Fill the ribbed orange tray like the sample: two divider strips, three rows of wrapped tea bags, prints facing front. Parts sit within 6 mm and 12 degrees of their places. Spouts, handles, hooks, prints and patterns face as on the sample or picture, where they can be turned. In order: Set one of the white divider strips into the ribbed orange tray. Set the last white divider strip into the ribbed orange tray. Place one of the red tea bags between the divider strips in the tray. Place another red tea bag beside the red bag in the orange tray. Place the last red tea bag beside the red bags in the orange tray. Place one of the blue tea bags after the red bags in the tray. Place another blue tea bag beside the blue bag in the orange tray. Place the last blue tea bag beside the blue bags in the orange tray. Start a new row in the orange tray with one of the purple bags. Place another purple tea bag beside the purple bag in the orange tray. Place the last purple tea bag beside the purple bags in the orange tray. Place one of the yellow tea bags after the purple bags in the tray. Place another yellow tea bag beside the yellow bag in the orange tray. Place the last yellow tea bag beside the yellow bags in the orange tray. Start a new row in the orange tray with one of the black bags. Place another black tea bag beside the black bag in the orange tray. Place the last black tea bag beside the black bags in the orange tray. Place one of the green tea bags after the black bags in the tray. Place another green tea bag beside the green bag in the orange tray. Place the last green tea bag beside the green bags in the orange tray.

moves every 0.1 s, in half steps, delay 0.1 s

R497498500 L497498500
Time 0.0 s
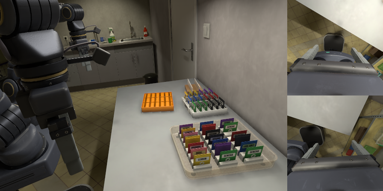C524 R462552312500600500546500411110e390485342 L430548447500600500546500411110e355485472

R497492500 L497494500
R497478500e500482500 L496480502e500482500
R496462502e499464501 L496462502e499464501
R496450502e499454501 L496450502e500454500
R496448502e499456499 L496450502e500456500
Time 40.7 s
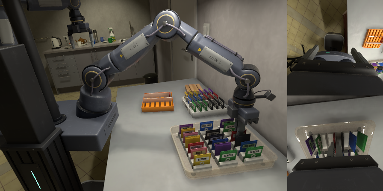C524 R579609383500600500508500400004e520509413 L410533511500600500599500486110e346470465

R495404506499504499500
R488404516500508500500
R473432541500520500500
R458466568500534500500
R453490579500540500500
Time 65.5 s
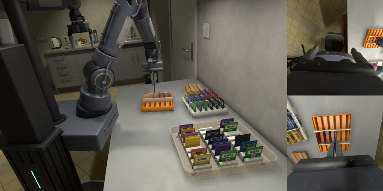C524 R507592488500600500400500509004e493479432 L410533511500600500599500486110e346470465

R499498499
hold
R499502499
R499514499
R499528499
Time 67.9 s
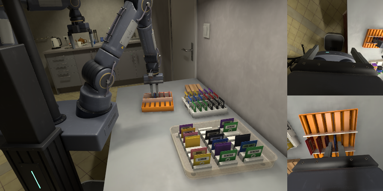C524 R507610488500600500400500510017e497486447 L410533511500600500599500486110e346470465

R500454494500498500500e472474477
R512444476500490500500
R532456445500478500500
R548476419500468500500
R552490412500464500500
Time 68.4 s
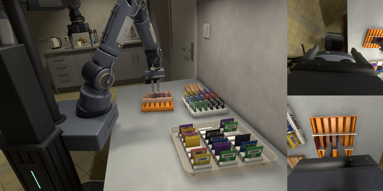C524 R512601480500600500400500499017e491479435 L410533511500600500599500486110e346470465

R554498410500462500500
R552500412500462500500
R554500413500462500500
R555500409500462500500
R552500412499462499500
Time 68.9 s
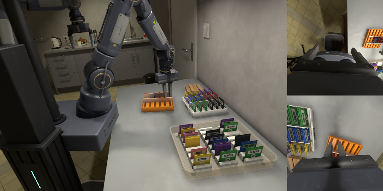C524 R526601456500600500406500465017e491478427 L410533511500600500599500486110e346470465

R552500409499462499500
R554500410500462500500
R552500412500462500500
R552498412500462500500
R554498410500462500500
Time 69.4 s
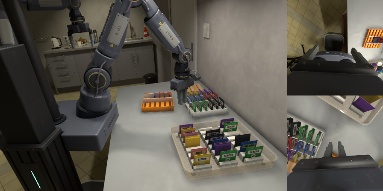C524 R541601432500600500424500435017e495481422 L410533511500600500599500486110e346470465

R554500410500462497500e527520468
R554500410500462497500
R552500412500462500500
R551500413500462500500
R554500410499462499500
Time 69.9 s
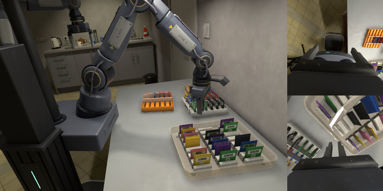C524 R556601409500600500451500413017e502487413 L410533511500600500599500486110e346470465

R552500412499462499500
R554500410500462500500
R552500412500464500500
R552500415499464499500
R555500412499462499500
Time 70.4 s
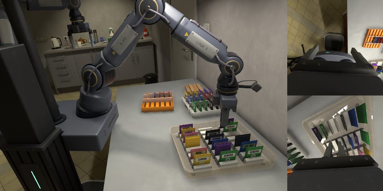C524 R570602385500600500483500401017e510499402 L410533511500600500599500486110e346470465

R547500421500466500500
R537500434500472500500e517552458
R524498457499482499500
hold
R500496497
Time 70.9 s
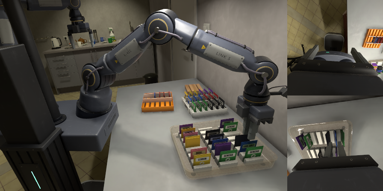C524 R580602368500600500508500400017e514509393 L410532511500600500599500486110e346470465

hold
R500498500501500499500
hold
R497498500500500500500
R497512500
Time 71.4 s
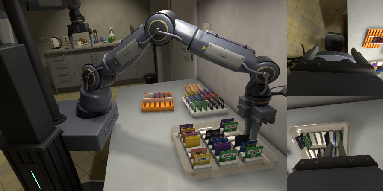C524 R580602368500600500508500400017e514509393 L410533511500600500599500486110e346470465

R500536500
R499546501500500500497
R497538503
R497522503
R497508503
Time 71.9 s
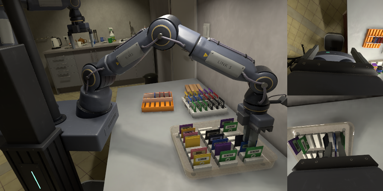C524 R580611368500600500508500400014e516514393 L410533511500600500599500486110e346470465

hold
hold
R500498500500500500497
hold
R497498500500500500497
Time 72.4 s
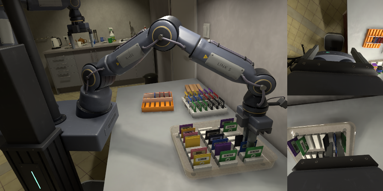C524 R581611369500600500508500400011e517514393 L410533511500600500599500486110e346470465

hold
R499498499500500500497
hold
hold
hold
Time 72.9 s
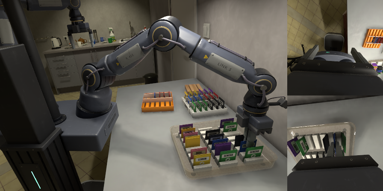C524 R581611369500600500508500400004e517514393 L410533511500600500599500486110e346470465

hold
R497498500501500499507
hold
R497498500500500500500
hold
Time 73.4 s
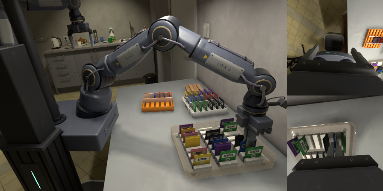C524 R580611369500600500508500400004e516514393 L410533511500600500599500486110e346470465

hold
hold
R499466499
R497430500
R495406506500502500500
R485404516500508500500
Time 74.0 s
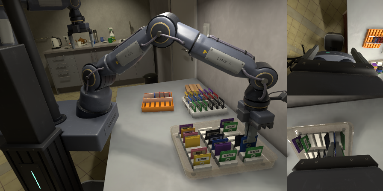C524 R580602369500600500508500400004e514507395 L410533511500600500599500486110e346470465

R466428545500520500500
R445464577500532500500
R434488591500538500500
R431498594501540501500
R431502594501540501500
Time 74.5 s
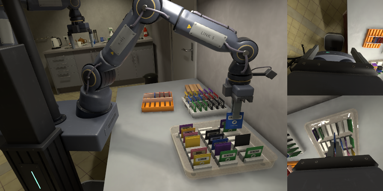C524 R569589386501600500483500401004e503489407 L410533511500600500599500486110e346470465

R434500594500540500500e457456537
R432500593500540500500
R432500593501540501500
R432500593501540501500
R434500591501540501500
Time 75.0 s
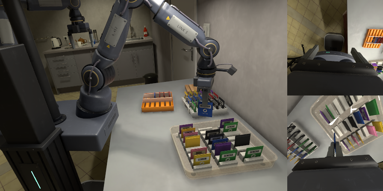C524 R551590412500600500448500414004e491479417 L410533511500600500599500486110e346470465

R432500593500540500500
R434500591500540500500
R435500593503540500500
R434500591503540500500
R432502593500540500500
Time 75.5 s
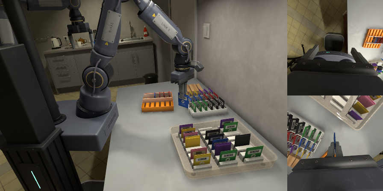C524 R534591437500600500421500439004e483474421 L410533511500600500599500486110e346470465

R434500591500540500500
R434500591501540501500
R432500593501542501500
R432500593500542500500
R432500593500542500500
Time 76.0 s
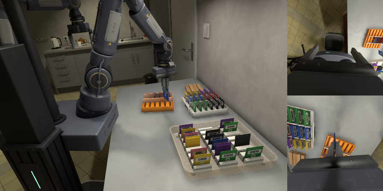C524 R517591462500600500404500471004e483474424 L410533511500600500599500486110e346470465

R432502593503542500500
R438502587503538500500e534518529
R453500562500528500500
R473498535500518500500
R482498522501512501500
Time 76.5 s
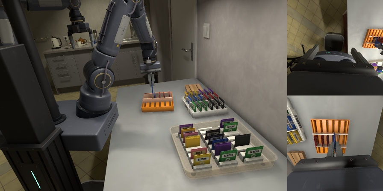C524 R502592484500600499400500502004e490478430 L410533511500600500599500486110e346470465

R482500522501510501500e490498526
R484500520500508500500e477492533
R489496512501506499500e481492520
hold
hold
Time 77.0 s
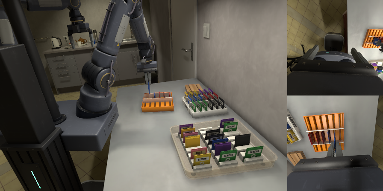C524 R499592489500600500400500510004e487477435 L410533511500600500599500486110e346470465

hold
R499514499
R499530499e507508528
R499538499e505510535
R499538499e507512537
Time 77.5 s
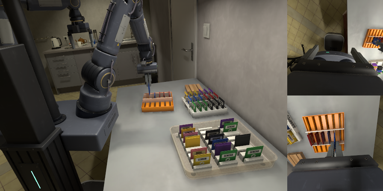C524 R500596488500600500400500509004e488478440 L410533511500600500599500486110e346470465

R498542496e507514539
R499544499e507516542
R499540499e508518538
R499532499e507516531
R499522499e502510524
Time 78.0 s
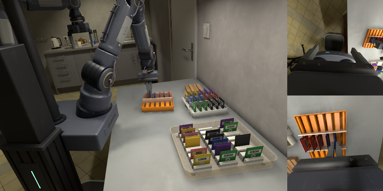C524 R500608488500600500400500510004e490482449 L410533511500600500599500486110e346470465

R497514497e499506518
R499506499
hold
hold
hold
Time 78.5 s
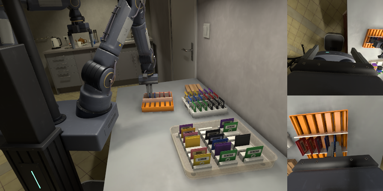C524 R500611488500600500400500510004e491483452 L410533511500600500599500486110e346470465

R499498499500500500513
hold
hold
hold
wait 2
R497482497
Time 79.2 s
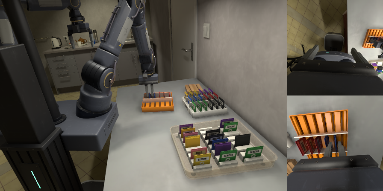C524 R500611488500600500400500510017e491483452 L410533511500600500599500486110e346470465

R498454496500498500500e475476471
R509444476500490500500e467468456
R526456445500476500500
R538476421500466500500
R542492416500464500500
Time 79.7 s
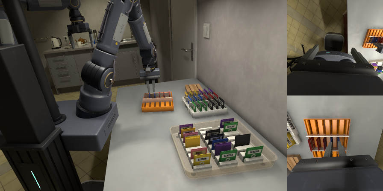C524 R505601478500600501400500494017e486477439 L410533511500600500599500486110e346470465

R542498416499464499500
R542500416499464499500
R542500414500462500500
R542500414500462500500
R541500415500462500500
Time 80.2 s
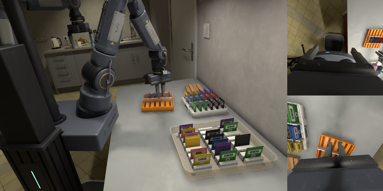C524 R516601456500600500408500461017e485475429 L410533511500600500599500486110e346470465

R542500416499462499500
R542500414499462499500
R541500415500462500500
R541500415500462500500
R542500416500462500500
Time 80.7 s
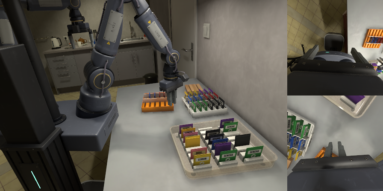C524 R528601433500600500426500433017e487476426 L410533511500600500599500486110e346470465

R542500414499460499500
R542500414499462499500
R540500417500462500500
R542500414500462500500
R542500414500462500500
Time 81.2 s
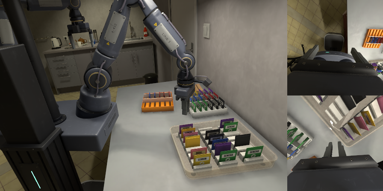C524 R539602410499600500454500411017e494480423 L410533511500600500599500486110e346470465

R542498416499462499500
R541498418499462499500
R540500417499462499500
R542500414500462500500e533532459
R544500415500462500500
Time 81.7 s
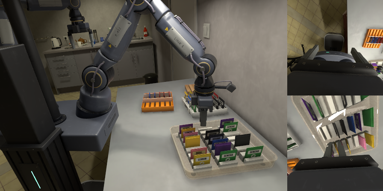C524 R551602388500600500487500401017e503488415 L410533511500600500599500486110e346470465

R537500422501466499500
R528500441501474499500
R518498460499482499500
R508498483
hold
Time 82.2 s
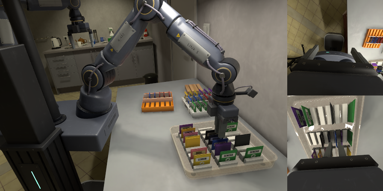C524 R558602374500600500508500400017e508494408 L410533511500600500599500486110e346470465

hold
hold
R499524499
R497546500500500500497
R497546500
R497528500
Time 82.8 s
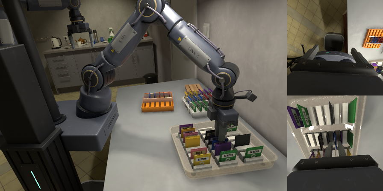C524 R558608374500600500508500400017e510497407 L410533511500600500599500486110e346470465

R497514500
R497504500
hold
R499498499500500500497
hold
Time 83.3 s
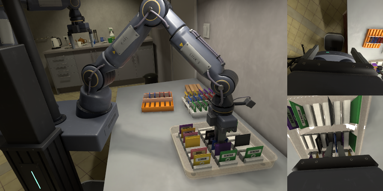C524 R558611374500600500508500400011e511498406 L410533511500600500599500486110e346470465

R499498499500500500497
hold
R499498499500500500497
hold
hold
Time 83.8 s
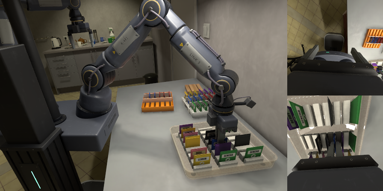C524 R558611374500600500508500400004e511498406 L410533511500600500599500486110e346470465

hold
R497466500
R497432500501502499507
R495406506
R488404516500508500500
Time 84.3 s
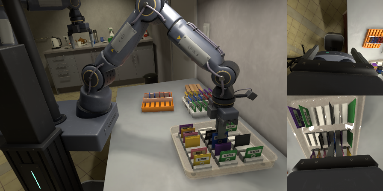C524 R557599375500600500507500400004e506492409 L410533511500600500599500486110e346470465

R472428545499520501500
R453464574501532501500
R446488590500538500500
R445498591500540500500
R446502590501540501500
